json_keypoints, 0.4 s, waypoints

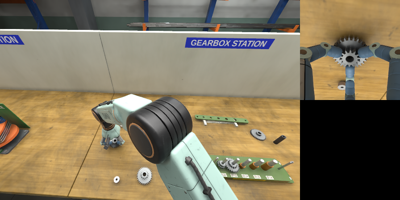R 391 434 19, 0 -1 -100, 41 91 -1, 31, tips 0 -24 132, 21 12 131, -20 12 132. Base. Camera 58 216 645, 75 4 -66, 6 -100 0
{"arm": {"points": [391.4, 434.9, 139.3, 380.9, 410.7, 19.5, 402.0, 457.7, 19.2], "thumb": [0.0, -23.6, 132.2], "index": [20.7, 12.0, 131.4], "middle": [-20.4, 11.8, 131.6]}, "base": [0.0, 0.0, 0.000]}

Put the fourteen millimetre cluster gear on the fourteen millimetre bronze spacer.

{"arm": {"points": [381.9, 364.1, 179.0, 373.4, 346.8, 59.1, 388.7, 380.0, 58.8], "thumb": [0.0, -15.7, 127.1], "index": [10.7, 6.0, 125.9], "middle": [-10.5, 5.8, 125.7]}, "base": [-0.2, -0.1, 0.000]}
